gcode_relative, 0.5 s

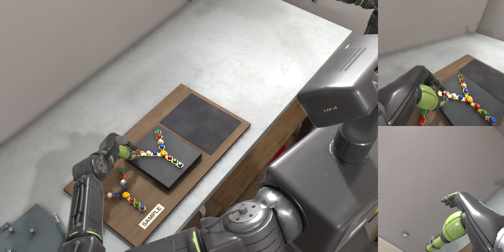R 368 -255 489, 30 95 6, 95 -30 7, 96, tips 15 -12 123, 21 106 124, 4 106 125, -13 107 122, -28 104 102. L 505 175 65, -16 -65 -74, -97 24 0, 2, tips 16 -34 124, 16 -58 126, 7 -44 69, -10 -41 61, -21 -40 55. Camera -157 536 1093, 48 -41 -78, -65 -76 0

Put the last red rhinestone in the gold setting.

T2 G91 G1 X-1.3 Y-13.3 Z-10.6 A0.0 B0.0 C0.0 S0.0
